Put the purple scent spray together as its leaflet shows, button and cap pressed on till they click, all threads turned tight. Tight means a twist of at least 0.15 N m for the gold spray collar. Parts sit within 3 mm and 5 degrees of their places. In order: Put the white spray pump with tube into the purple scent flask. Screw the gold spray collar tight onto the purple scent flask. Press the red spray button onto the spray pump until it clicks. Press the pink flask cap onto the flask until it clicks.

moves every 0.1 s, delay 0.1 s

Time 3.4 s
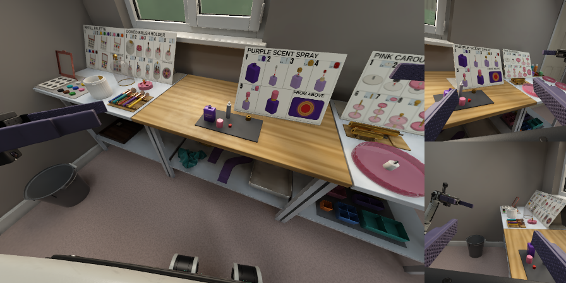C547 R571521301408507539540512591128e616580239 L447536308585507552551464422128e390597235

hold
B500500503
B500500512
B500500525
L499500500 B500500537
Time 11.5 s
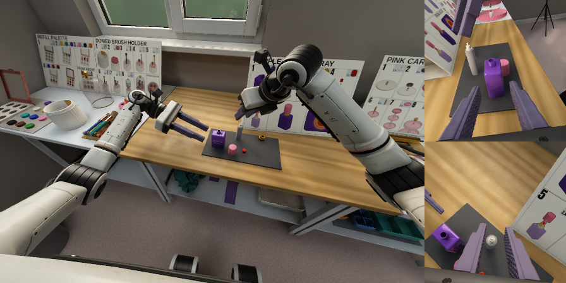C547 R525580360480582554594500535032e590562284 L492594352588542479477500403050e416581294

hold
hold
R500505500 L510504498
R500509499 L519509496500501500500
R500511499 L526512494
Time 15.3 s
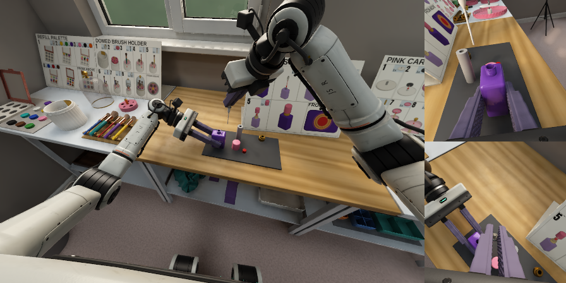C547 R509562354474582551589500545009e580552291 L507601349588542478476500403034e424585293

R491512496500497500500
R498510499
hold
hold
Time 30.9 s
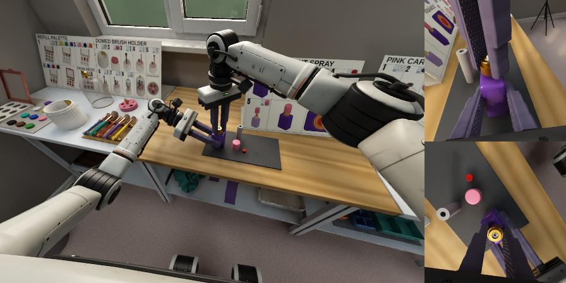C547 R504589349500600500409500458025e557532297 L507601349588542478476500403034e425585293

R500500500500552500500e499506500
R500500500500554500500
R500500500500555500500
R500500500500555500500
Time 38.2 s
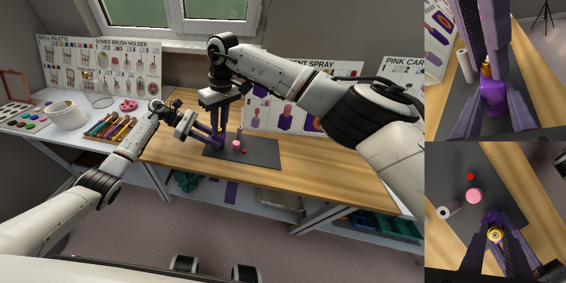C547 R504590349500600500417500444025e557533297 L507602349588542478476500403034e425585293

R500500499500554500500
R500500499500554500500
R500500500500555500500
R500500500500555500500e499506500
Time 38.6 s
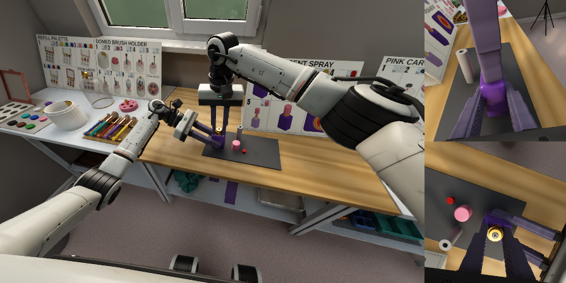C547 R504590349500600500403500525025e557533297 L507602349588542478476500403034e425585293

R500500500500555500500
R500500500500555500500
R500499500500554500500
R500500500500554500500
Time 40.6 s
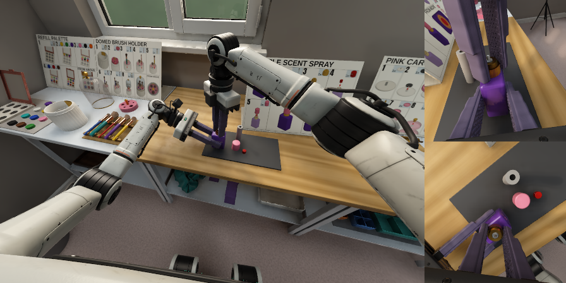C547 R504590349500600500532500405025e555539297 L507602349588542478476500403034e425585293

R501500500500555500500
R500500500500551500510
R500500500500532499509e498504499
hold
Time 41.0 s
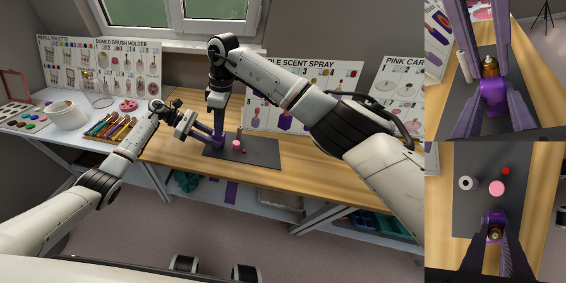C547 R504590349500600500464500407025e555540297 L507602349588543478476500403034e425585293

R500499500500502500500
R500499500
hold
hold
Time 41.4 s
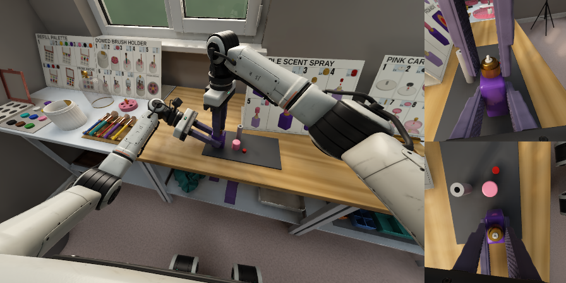C547 R504589349500600500454500411034e555540297 L507601349588542478476500403034e425585293

hold
R500500500500478500500
R500500500500455500500
R500500500500447500500
R500500500500447500500
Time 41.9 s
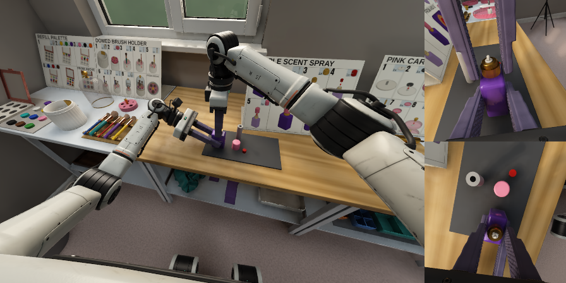C547 R504590349500600500505500400034e555538297 L507601349588542478476500403034e425585293

R500499500500447500500
R501500500500447500500
R500500500500446500500
R500500500500446500500
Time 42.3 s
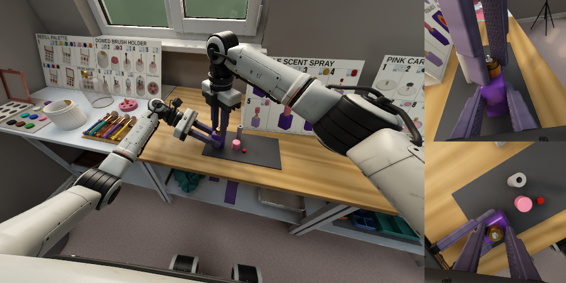C547 R504590349500600500576500435034e556537297 L507601349588542478476500403034e424585293

R500500500500447500500
R500500500500447501500
R500500500500447500500
R500499500500447500500
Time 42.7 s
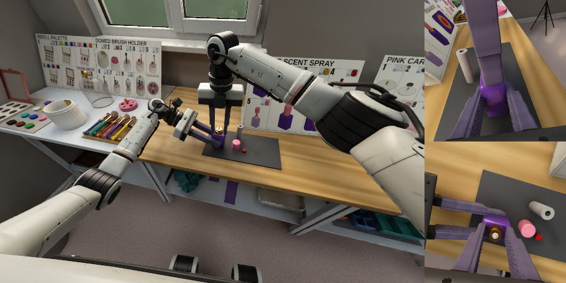C547 R504590349500600500600500509034e557535297 L507601349588542478476500403034e424585293

R499499500500446500500e499501500 Le500500499
R500500500500447500500
R500501499499447500500
R500500500499447500500
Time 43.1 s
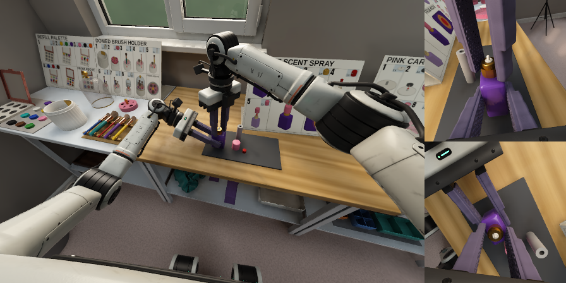C547 R504590349500600500570500571034e556536297 L507601349588542478476500403034e425585293

R499500500500446500500
R500500500500446500500
R501499500500447500500
R500499500500447500500
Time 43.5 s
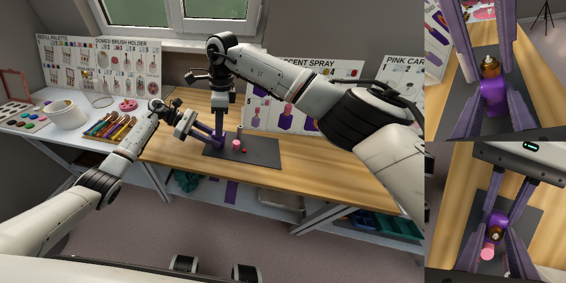C547 R504590349500600500487500599034e557534297 L507601349588542478476500403034e425585293

R500500500500447500500
R500500500499447500500
R500500500499447500500
R500500500500447500500
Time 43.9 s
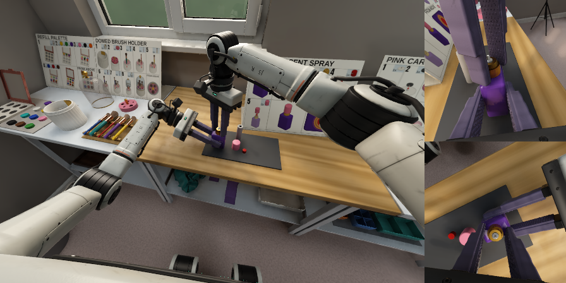C547 R504590349500600500426500567034e557533297 L507601349588542478476500403034e425585293

R500500500500447500500
R500500500500446500500
R500500500500446500500
R500500500500451500500
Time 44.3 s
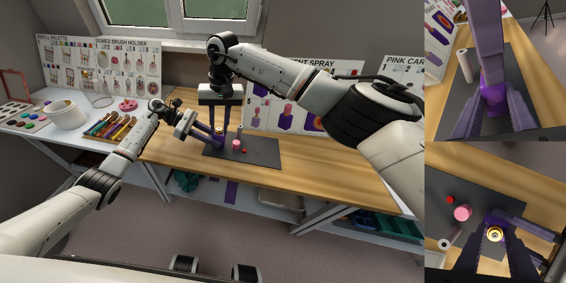C547 R504590349500600500401500483034e557532297 L507601349588542478476500403034e425585293

R500500500500469500500
hold
hold
R500499500500500500484
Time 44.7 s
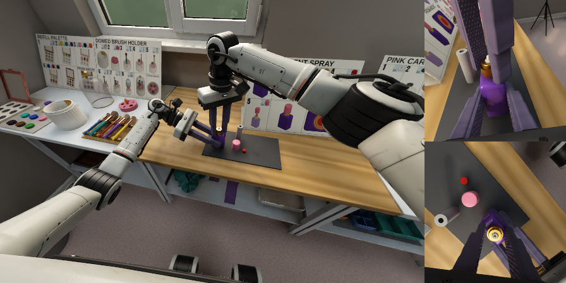C547 R504590349500600500410500457034e557532297 L507601349588542478476500403034e425585293

hold
hold
hold
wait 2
R500500500500522500490
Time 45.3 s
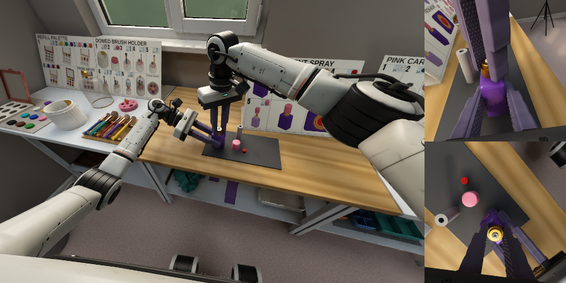C547 R504590349500600500410500457025e557532297 L507601349588542478476500403034e425585293

R500500500500543500500e499506500
R500500500500550500500
R500501500500551500500
R500500500500551500500
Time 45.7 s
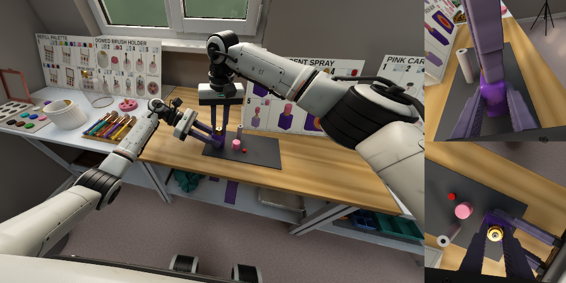C547 R504589349500600500401500515025e557533297 L507601349588542478476500403034e425585293

R500500500500551500500
R500500500500551500500
R500500500500551500500
R500501500500551500500
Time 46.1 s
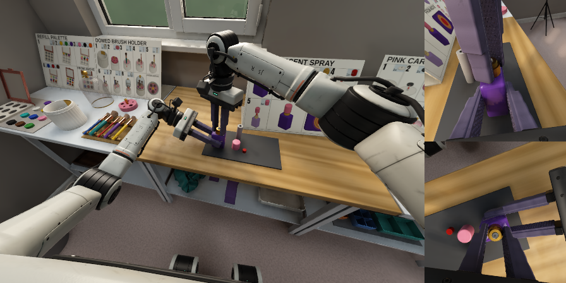C547 R504589349500600500440500580025e557534297 L507601349588542478476500403034e425585293

R500501500501551500500
R500500500501551500500
R500500500500551500500
R500500500500551500500
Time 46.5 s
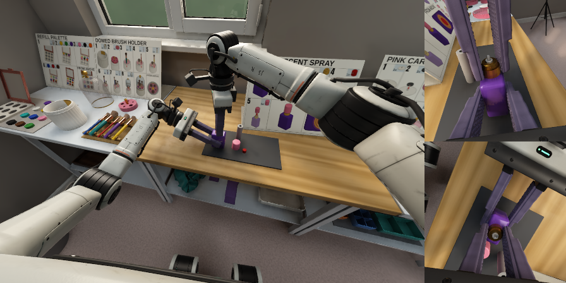C547 R504589349500600500512500599025e557534297 L507601349588543478476500403034e425585293

R500500500500551500500
R500500500501551500500
R500500500501552500500e499505500 Le500499500
R500500500500551500500
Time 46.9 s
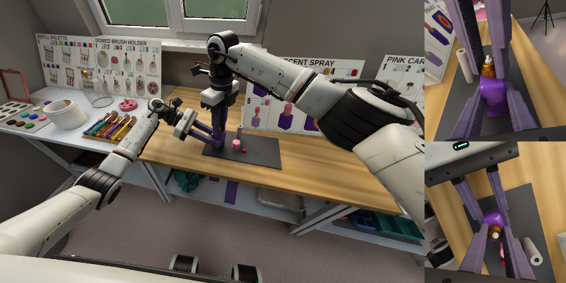C547 R504589349500600500578500563025e557535297 L507601349588542478476500403034e425585293

R500501500500551500500
R500501500500551500500
R500500500500551499500
R500500500500551499500
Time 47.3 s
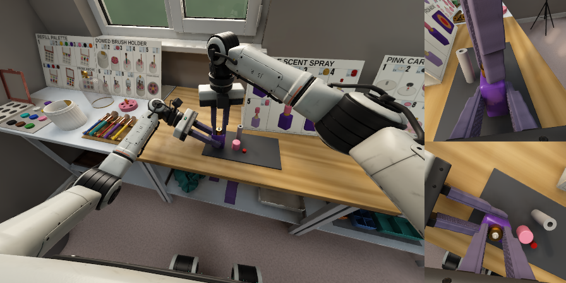C547 R504590349500600500600500491025e556536297 L507602349588542478476500403034e425585293

R500500500500548500500
R500500500500531500500
L500499500
R499500500500502500500
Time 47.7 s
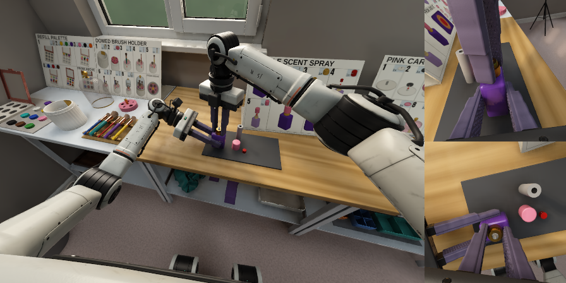C547 R504590349500600500580500440025e556537297 L507601349588542478476500403034e425585293

hold
R500500500500502500500
R500500500500513500500
R500500500500522500500
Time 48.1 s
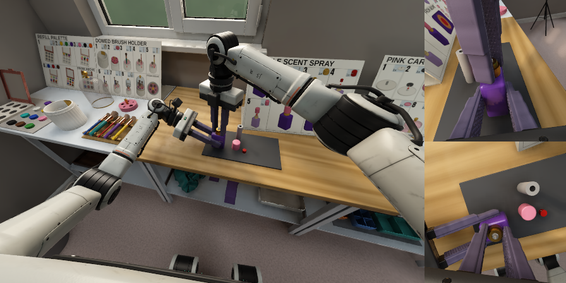C547 R504590349500600500579500439025e556537297 L507601349588542478476500403034e424585293

R500500500500516500500
R500500500500507500500
hold
hold
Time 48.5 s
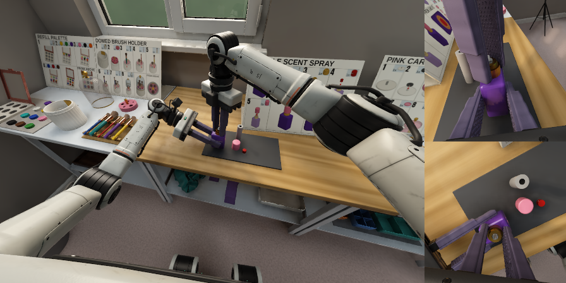C547 R504590349500600500564500423025e556537297 L507601349588542477475500403034e425585293

R500500500500500500512
hold
hold
hold
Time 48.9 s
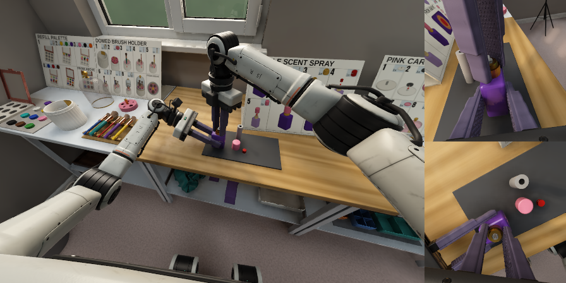C547 R504590349500600500565500424024e556537297 L507601349588542478476500403034e425585293

hold
hold
hold
hold
R500492500501498500500
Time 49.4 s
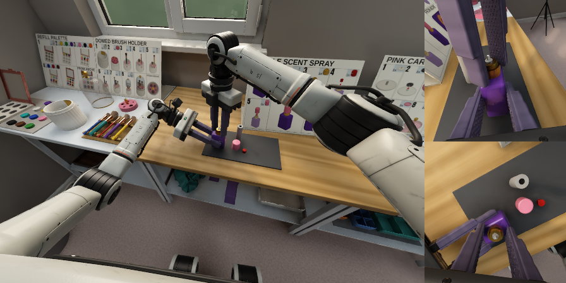C547 R504590349500600500564500423037e556537297 L507601349588542478476500403034e424585293

R500484500503495500497
R501478501504491500500
R502476501505486500500
R503479500506484500500
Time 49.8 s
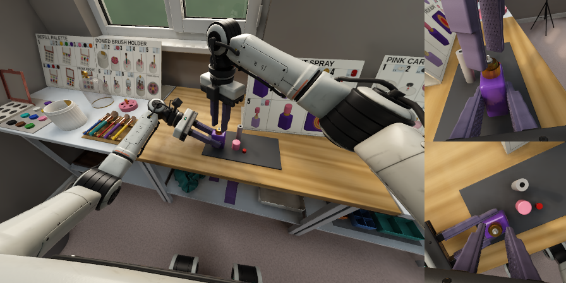C547 R505581350500600506574504433034e558533297 L507601349588542478476500403034e424585293

R505485499507484499500e519492498
R507491499507483499500e521494498
R508495499506483500500e521499498
R509499498506483500500e523503497
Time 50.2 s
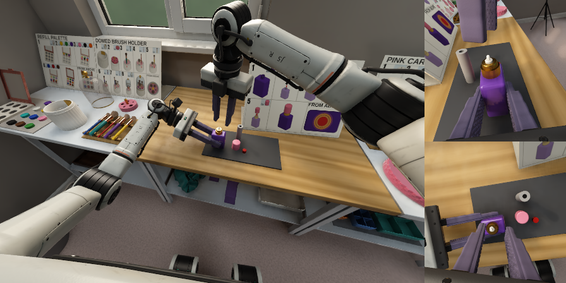C547 R507576349498599516589509455034e567531296 L507601349588542478476500403034e424585293

R509502498506484500500
R510505498507484500500
R510507497507483500500
R511508497506483500500
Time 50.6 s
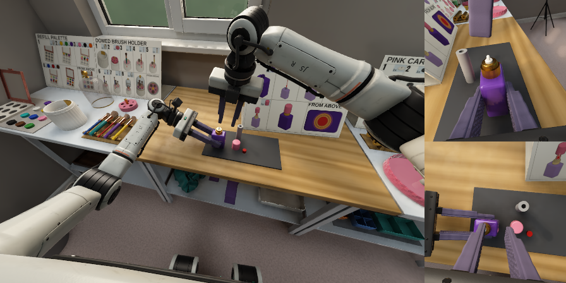C547 R511578348494597524596512476034e575533295 L507601349588542478476500403034e424585293

R511510497506484499500
R511511496506484499500
R511512496506483500500
R511511497506483500500
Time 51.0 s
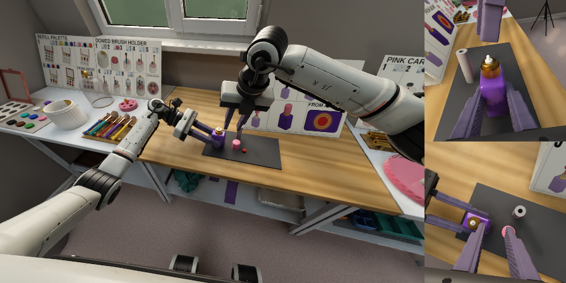C547 R516582347488594531599512502034e586537291 L507601349588542478476500403034e425585293

R511512496506483500500e523516487
R511511496507483500500e523518485
R512511496507484500500e523514484
R511511496507484500500
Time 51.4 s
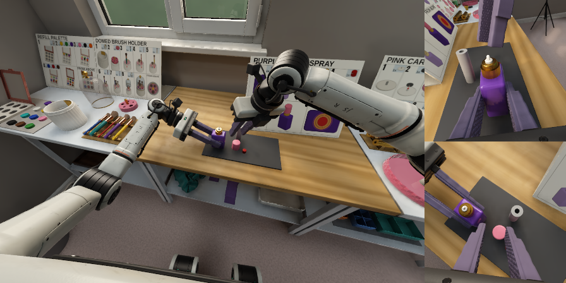C547 R521588345478590537594510532034e599545283 L507602349588542478476500403034e424585293

R511512496506483500500
R511511495506483499500
R511511495507484499500
R509514496507484500500
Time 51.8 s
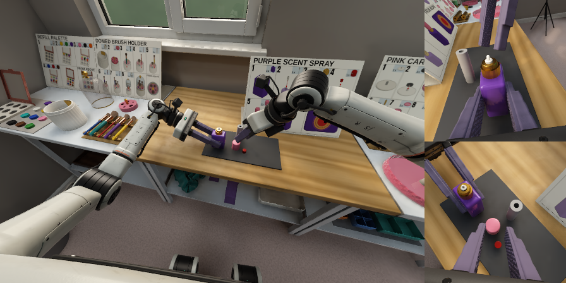C547 R526593343469587540583504555034e608549275 L507601349588542478476500403034e425585293

R508515497506485500500
R505515498504488500500
R502514498502492500500
R501509499
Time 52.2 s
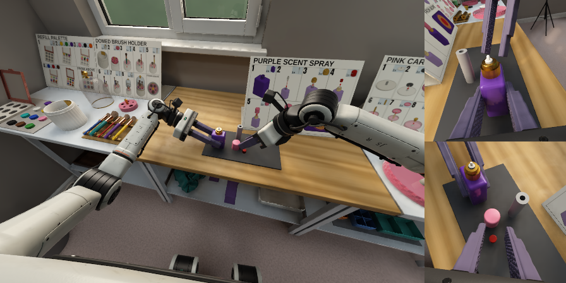C547 R528599342462584539573500569034e612552270 L507601349588542478476500403034e424585293

hold
hold
R500506500
R499511500
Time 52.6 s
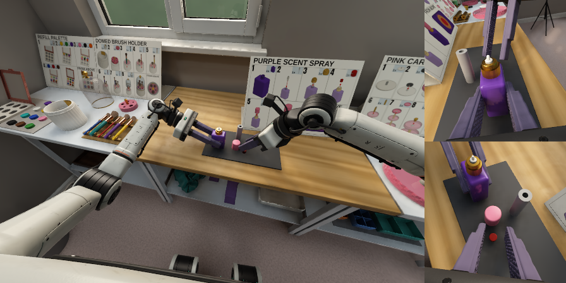C547 R528601342462584539572500570034e613553269 L507601349588542478476500403034e425585293

R499513499
R500512499
R500507499
hold
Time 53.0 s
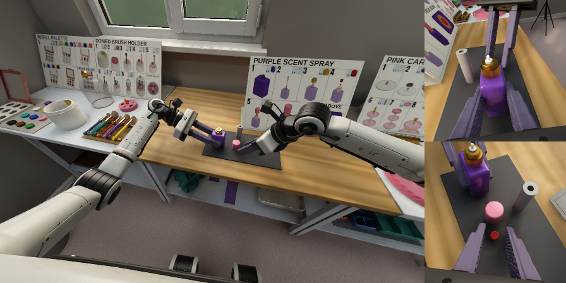C547 R528606341462584539572500570034e613555269 L507601349588542478476500403034e424585293

hold
R500500500501500500475
hold
hold
hold
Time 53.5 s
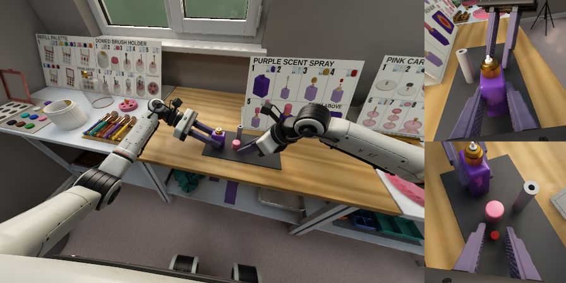C547 R528606341462584540572500570034e613556268 L507601349588542478476500403034e424585293

hold
hold
hold
hold
R500489500
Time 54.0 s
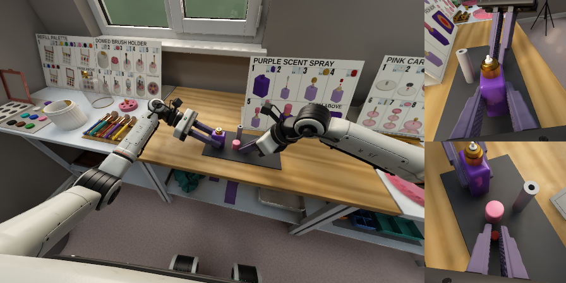C547 R528606341462584539572500570014e613556268 L507601349588542478476500403034e424585293

R497478501500502500500
R489468504499504500500
R480463507499506500500
R472464510500508500500
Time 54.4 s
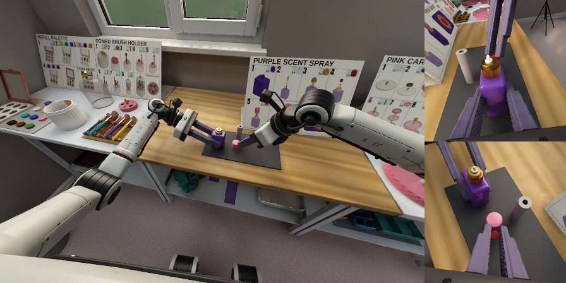C547 R524593343464584541575501566014e609551274 L507602349588542478476500403034e424585293

R467467512501509500500
R465469512501509500500
R467471511500509500500e466479525
R473478510500507500500
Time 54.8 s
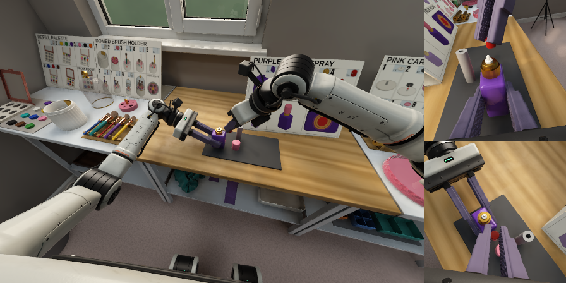C547 R511581348469584545582500557014e599546284 L507602349588542478476500403034e424585293

R479487507501506500500
R488501504501504500500
R495510502
R500509501
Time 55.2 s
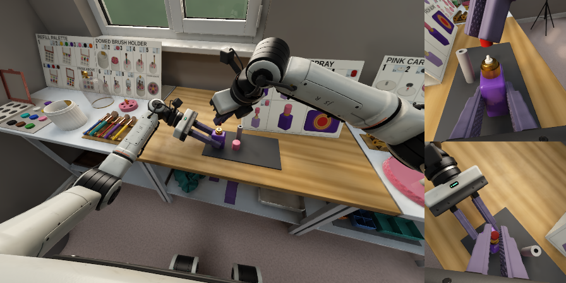C547 R503578350473584547587500550014e588541290 L507602349588542478476500403034e425585293

hold
hold
hold
R500504500
R499508500
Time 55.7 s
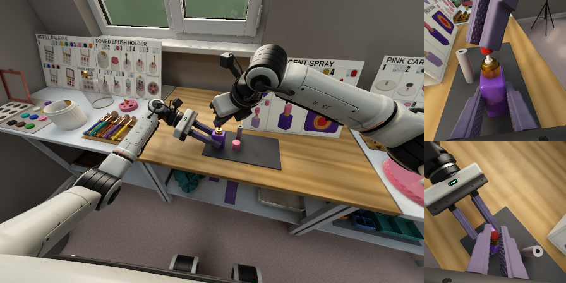C547 R503580350473584548587500550014e588542290 L507602349588542478476500403034e425585293

R500508500
R500507500
R500508500
R500509500
